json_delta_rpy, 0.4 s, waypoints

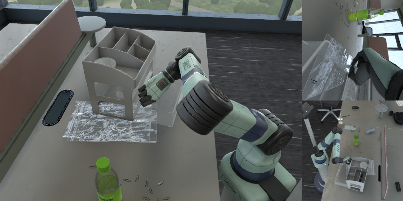R 360 303 111, 50 46 -73, -64 77 5, 0, tips 18 36 106, 19 54 108, 7 44 68, -10 41 61, -21 40 55. Camera -328 595 776, 68 -32 -66, -43 -90 0

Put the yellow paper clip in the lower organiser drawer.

{"arm": {"position": {"x": 46.1, "y": -88.7, "z": -20.0}, "rotation": {"roll": -9.2, "pitch": 8.6, "yaw": -5.8}, "thumb": {"thumb_x": 0.1, "thumb_y": 1.7, "thumb_z": -0.5}, "index": {"index_x": -0.1, "index_y": -2.8, "index_z": -1.7}, "ring": {"ring_x": -0.2, "ring_y": -0.5, "ring_z": 0.6}, "little": {"little_x": 0.3, "little_y": 0.0, "little_z": -0.2}}}
